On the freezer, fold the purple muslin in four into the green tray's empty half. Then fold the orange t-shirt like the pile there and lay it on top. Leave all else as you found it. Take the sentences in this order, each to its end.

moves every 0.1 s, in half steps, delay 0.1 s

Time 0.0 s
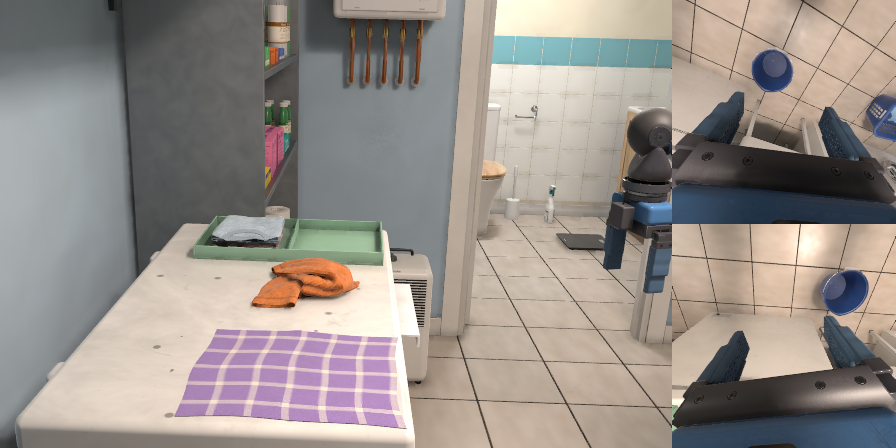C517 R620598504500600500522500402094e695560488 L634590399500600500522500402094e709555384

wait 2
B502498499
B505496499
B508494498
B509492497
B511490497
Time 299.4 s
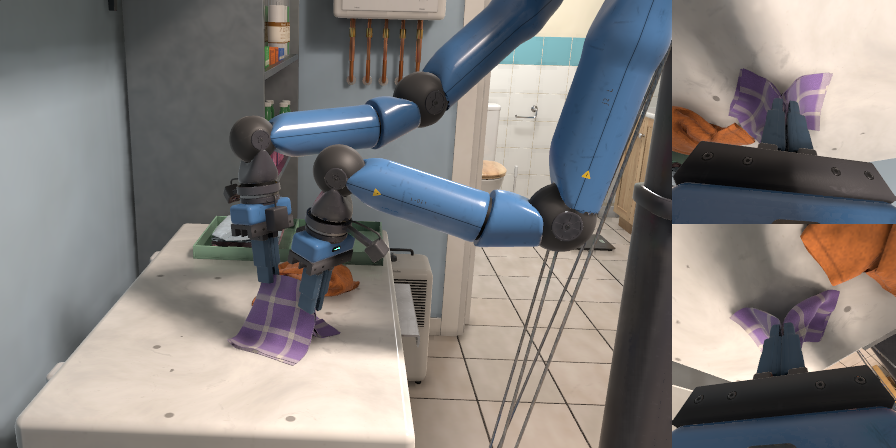C517 R474606514511599490565500576004e538534555 L492610498483597514436500424006e580566481

hold
R504488501497504503500 L503486500497504503500
R507476504496508505500 L504472498495508506500
R512470505495510506500 L506466500493510505500
R512468505493510508500 L507466501493512505500
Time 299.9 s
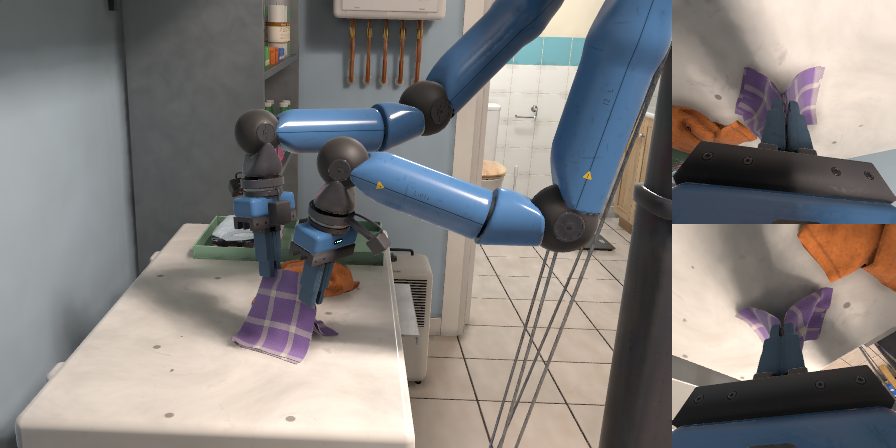C517 R475601514507599487568505573004e542540558 L492606498481597512432495427006e581566481

R510470506493510505500 L504464501492512506500
R510470506493512505500 L506466500492512506500
R510470504495512506500 L504466498493512505500
R510474504495510506500 L504468498493510505500
R506482502496506505500 L503478500
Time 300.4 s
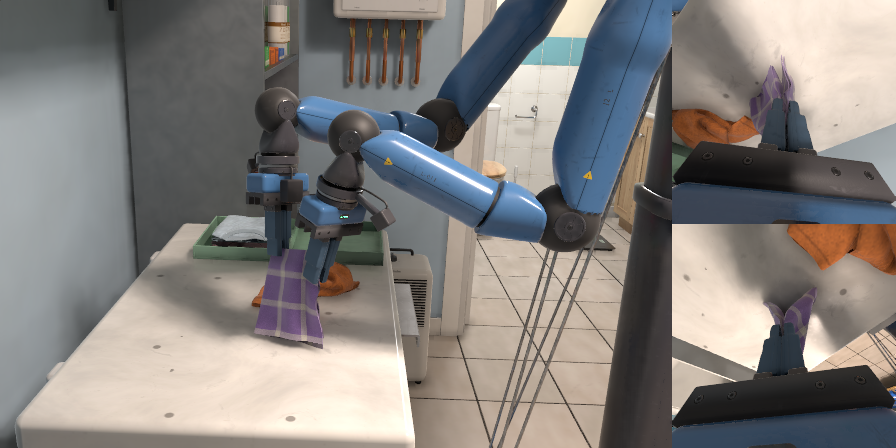C517 R478593516500598481575513565004e549547562 L493596497476597508425487435006e582566482

L503492500499502502500
hold
hold
hold
L500500500
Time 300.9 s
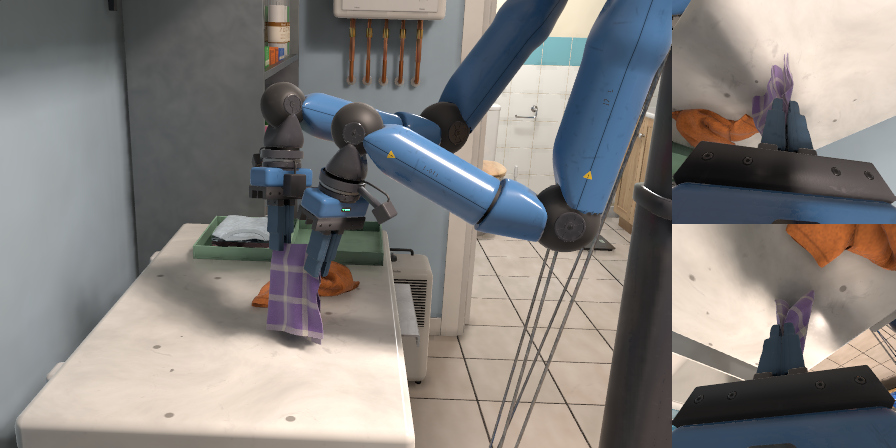C517 R478593516499598480575514564004e550548562 L494595497476597507424486436006e582567482

hold
hold
hold
hold
hold
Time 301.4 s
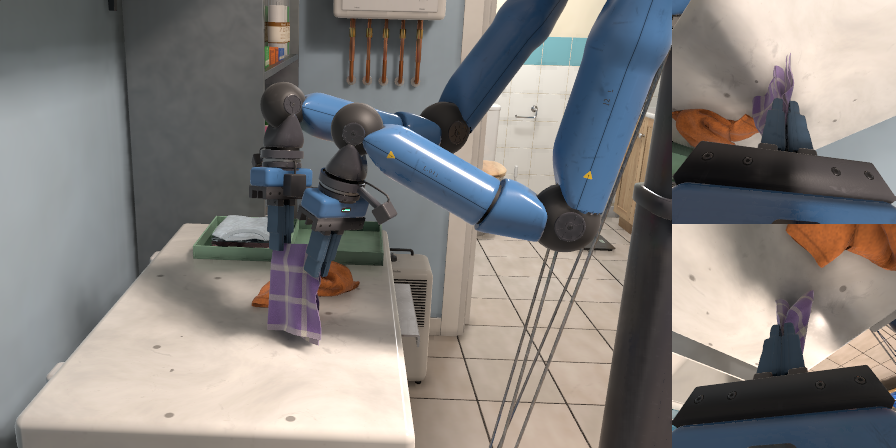C517 R478593516499598480575514564004e550548562 L494595497476597507424486436006e582567482

hold
hold
hold
hold
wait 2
R516490512498508506500 L511490509497508503500
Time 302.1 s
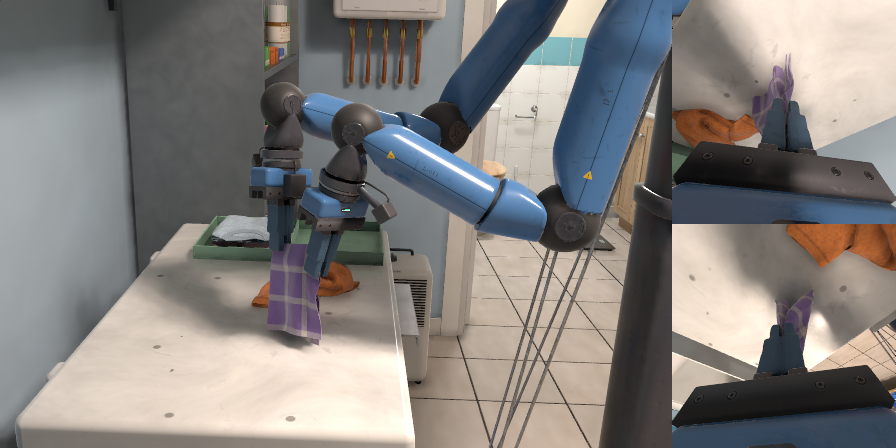C517 R478593516499598480575514564004e550548562 L494595497476597507424486436006e582567482

R530480523495514509500 L522480517493514508500
R539476528494516510500 L530474521494516510500
R542476528495518509500 L530474521494516510500
R539478528495518509500 L527476521494516510500
R536478526494516510500 L525478519493516508500
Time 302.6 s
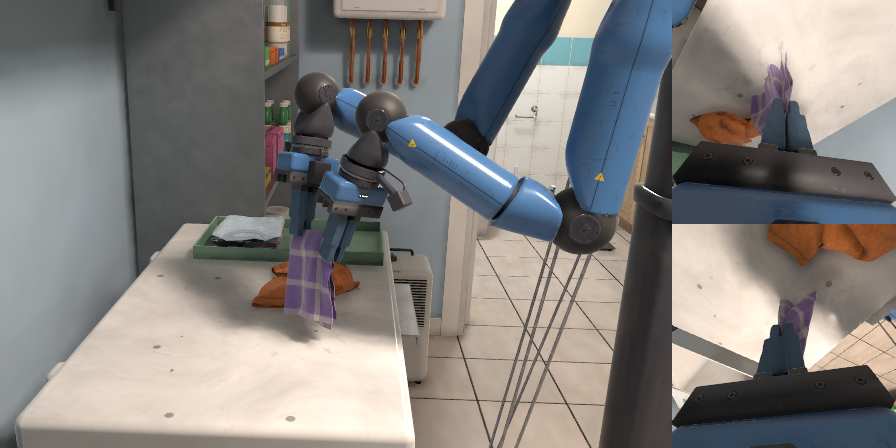C517 R488587523487596476582524551004e563558569 L501589503468595506418476449006e589567481

R536478526495516509500 L524478518493516508500
R536480529495516509500 L526480522495518509500
R541486538496518507500 L528486532496518507500
R546494548498520506500 L531492543498520506500
R546496553499520504500 L530494548499522504500
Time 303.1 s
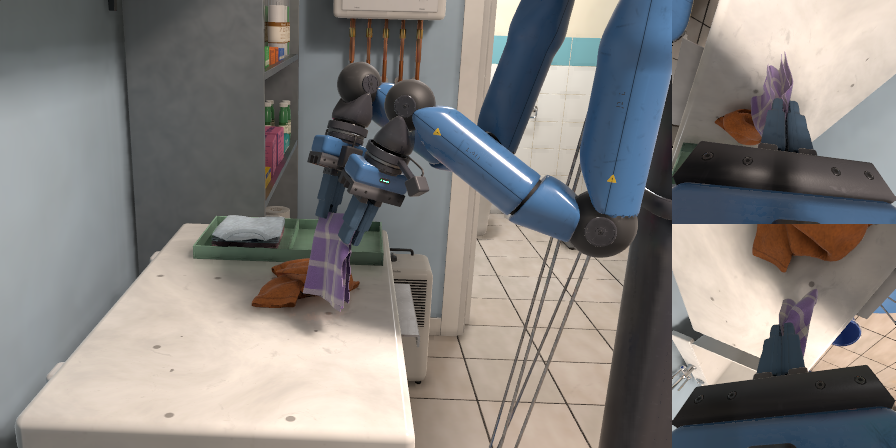C517 R499582532475594476587533536004e578564577 L508585511463593507412468464006e596568480

R546496553497520503500 L530496548499520504500
R546498551499522504500 L530496548499520504500
R546498551500522503500 L530498548499520504500
R546496551500520503500 L530498548499522504500
R543496554499520504500 L529496546500520503500
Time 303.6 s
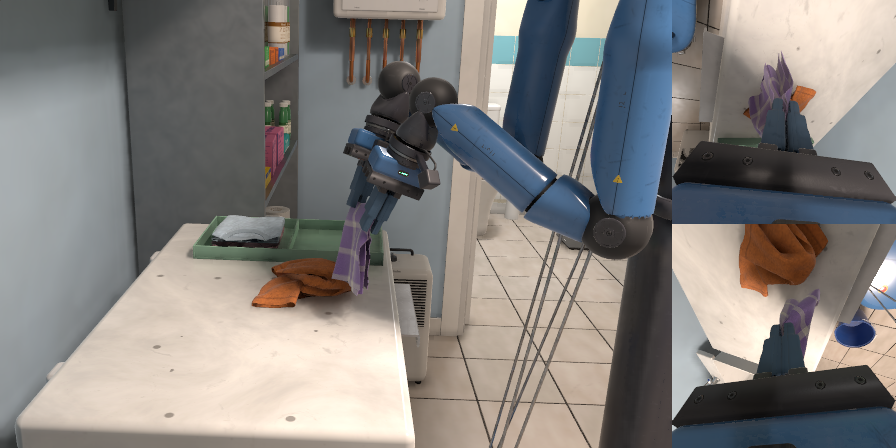C517 R512581547467592480591536518004e595568585 L516584524461591513409463483006e599568478

R532498554499516504500 L519496551500516503500
R518500555500510503500 L510498556500512503500
R510502556500508500500 L504500556502510501500
R508502558500510500500 L502500555502510501500
R510500556502510501500 L501500557500510503500
